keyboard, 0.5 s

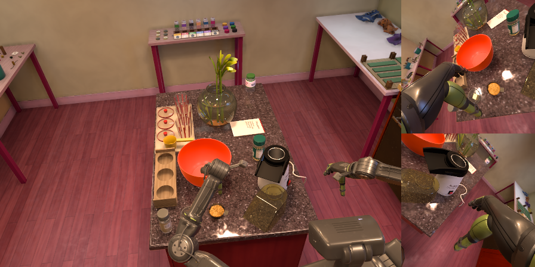R 494 1081 854, 0 100 0, -27 0 96, 96, tips 15 -12 123, 21 106 124, 4 106 125, -13 107 122, -28 104 102. L -8 1039 854, 0 100 0, 27 0 -96, 96, tips 15 12 123, 21 -106 124, 4 -106 125, -13 -107 122, -28 -104 102. Base. Camera 2267, -5 66 75, 100 7 0

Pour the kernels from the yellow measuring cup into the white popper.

R> a2 r1 s1 L> a2 s1 B 44 114 -6.7
